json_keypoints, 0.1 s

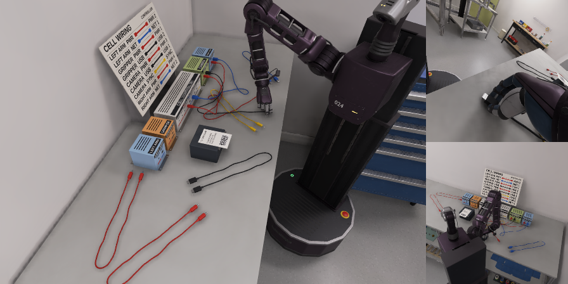R 167 -306 14, -10 9 -99, 63 78 0, 13, tips 13 28 104, 21 54 106, 5 53 105, -8 34 51, -17 33 46. Base. Camera 993 237 831, -45 -51 -73, -74 67 0
{"arm": {"points": [179.1, -316.8, 132.7, 156.3, -318.9, 13.8, 176.9, -293.6, 13.9], "thumb": [13.2, 28.4, 104.2], "index": [21.4, 54.2, 106.4], "middle": [4.7, 52.9, 105.3], "ring": [-7.8, 33.9, 51.4], "little": [-17.0, 32.9, 46.5]}, "base": [0.0, 0.0, 0.000]}

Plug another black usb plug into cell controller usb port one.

{"arm": {"points": [179.2, -316.9, 132.5, 160.3, -314.2, 13.6, 172.9, -298.6, 13.7], "thumb": [12.1, 39.1, 100.8], "index": [20.8, 50.0, 105.4], "middle": [4.6, 44.8, 102.2], "ring": [-8.0, 34.1, 51.2], "little": [-16.6, 32.9, 46.4]}}
